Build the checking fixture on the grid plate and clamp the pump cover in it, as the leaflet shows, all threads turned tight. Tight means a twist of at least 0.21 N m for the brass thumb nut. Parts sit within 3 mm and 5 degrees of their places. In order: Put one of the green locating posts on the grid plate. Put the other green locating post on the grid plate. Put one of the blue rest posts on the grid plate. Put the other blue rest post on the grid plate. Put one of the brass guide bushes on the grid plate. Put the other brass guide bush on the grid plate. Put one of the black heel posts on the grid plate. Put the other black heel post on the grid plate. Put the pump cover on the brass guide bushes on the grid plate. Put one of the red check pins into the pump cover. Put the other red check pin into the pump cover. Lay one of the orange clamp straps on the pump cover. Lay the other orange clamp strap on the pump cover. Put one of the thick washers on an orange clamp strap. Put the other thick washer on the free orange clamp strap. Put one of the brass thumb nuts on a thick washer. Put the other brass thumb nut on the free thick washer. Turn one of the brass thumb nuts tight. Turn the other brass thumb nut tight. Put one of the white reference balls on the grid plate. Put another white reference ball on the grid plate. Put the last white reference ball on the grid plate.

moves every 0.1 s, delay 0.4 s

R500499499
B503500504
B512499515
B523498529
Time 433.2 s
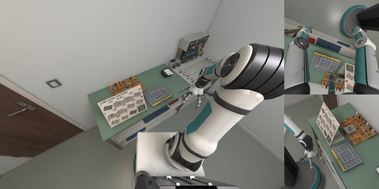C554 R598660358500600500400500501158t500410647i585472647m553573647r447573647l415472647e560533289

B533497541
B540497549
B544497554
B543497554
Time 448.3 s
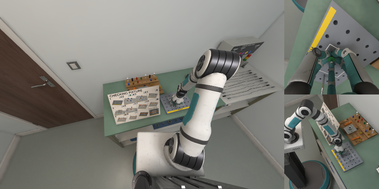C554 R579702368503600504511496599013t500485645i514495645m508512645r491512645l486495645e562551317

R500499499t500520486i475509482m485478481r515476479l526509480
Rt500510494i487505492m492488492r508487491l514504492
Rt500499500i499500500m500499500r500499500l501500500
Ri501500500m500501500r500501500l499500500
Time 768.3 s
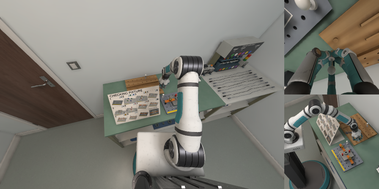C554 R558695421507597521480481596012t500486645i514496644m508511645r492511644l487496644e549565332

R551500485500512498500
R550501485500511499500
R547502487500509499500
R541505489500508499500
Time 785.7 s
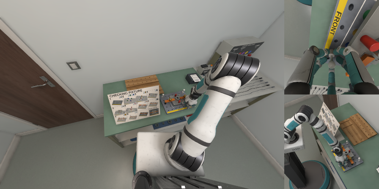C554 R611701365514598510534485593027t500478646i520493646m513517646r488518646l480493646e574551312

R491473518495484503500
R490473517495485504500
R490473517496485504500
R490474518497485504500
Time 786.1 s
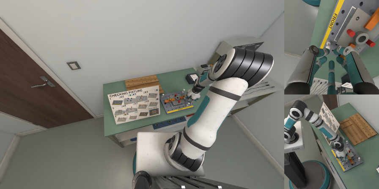C554 R608682370511599508522490597029t500477646i521493647m513518646r487518647l479493647e569544305

R491477517498488503500
R493481513498491503500
R496487508499495502500
R498494503500498501500
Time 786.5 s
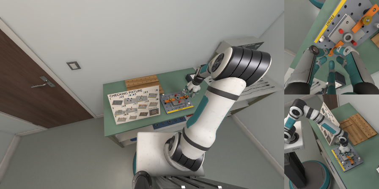C554 R604670377504600503499497600029t500477646i521493647m513518646r487518647l479493647e566543305

hold
hold
hold
hold
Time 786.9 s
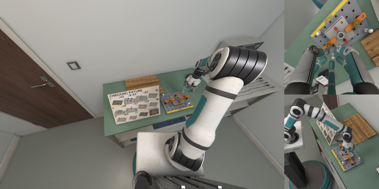C554 R601662383500600500484500599029t500477646i521493647m513518646r487518647l479493647e565543306

hold
hold
hold
hold
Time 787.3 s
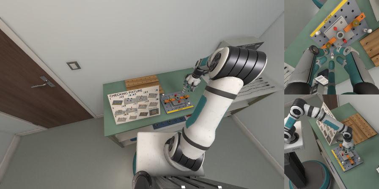C554 R600662384500600500484500599029t500477646i521493647m513518646r487518647l479493647e565543306

hold
hold
hold
hold
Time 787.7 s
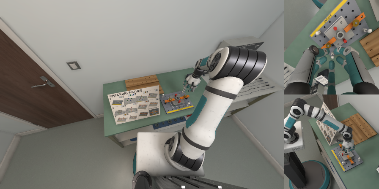C554 R600662384500600500484500599029t500477646i521493647m513518646r487518647l479493647e565543306

done
